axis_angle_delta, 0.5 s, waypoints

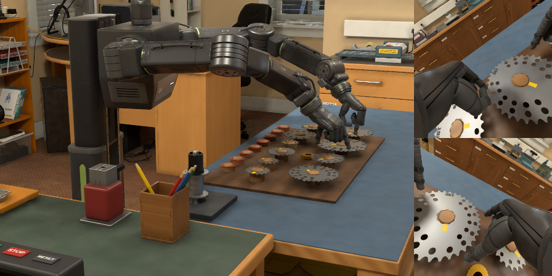R 629 -14 56, 8 24 -97, 95 -32 0, 57, tips 13 -8 104, 13 87 105, 6 37 63, -8 34 55, -18 33 50. L 675 123 64, -8 -23 -97, -95 32 0, 0, tips 17 -34 85, 13 -55 108, 5 -37 62, -9 -34 56, -19 -32 50. Base. Camera 715 -1845 557, -23 94 -26, 97 24 -1

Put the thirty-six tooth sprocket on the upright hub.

right position: 0.0 0.0 0.1; rotation: 0.03 -0.28 0.96 0.6; thumb: 0.0 0.0 0.1; index: 0.1 -0.1 0.0; middle: 0.0 0.0 0.0; ring: 0.0 0.0 -0.1; little: 0.0 0.0 -0.1
left position: 0.0 0.0 0.0; gripper: 6.0; thumb: -0.4 4.5 1.9; index: -0.1 -3.4 -0.4; middle: 0.0 0.0 0.0; ring: 0.0 0.0 0.1; little: 0.0 0.0 0.1
base: 0.0 0.0 0.0
